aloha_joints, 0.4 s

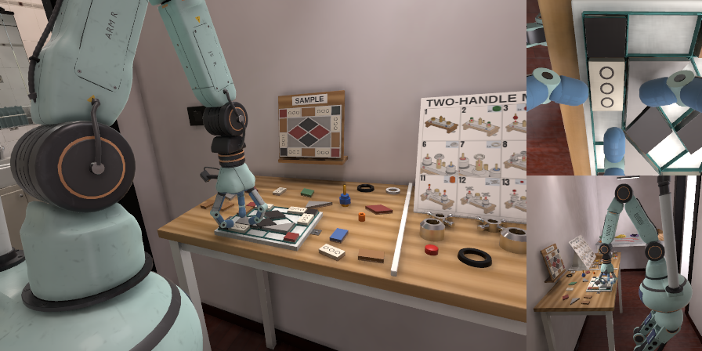R joints 7 14 142 3 16 20, 285 -38 33, 1 0 -100, 87 -49 1, 42, tips 0 -30 133, 25 15 133, -25 15 133. Torso joints 275. Base. Camera -230 -426 348, 81 49 -30, 49 -87 -11
[0.120, 0.241, 2.473, 0.052, 0.278, 0.346, 0.30, 0.000, -0.030, 0.133, 0.025, 0.015, 0.133, -0.025, 0.015, 0.133, 0.275, 0.000, 0.000, 0.000]

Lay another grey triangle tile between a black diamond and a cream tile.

[-0.035, 0.270, 2.294, 0.000, 0.431, 0.573, 0.34, 0.000, -0.032, 0.133, 0.028, 0.016, 0.133, -0.028, 0.016, 0.133, 0.275, 0.000, 0.000, 0.000]
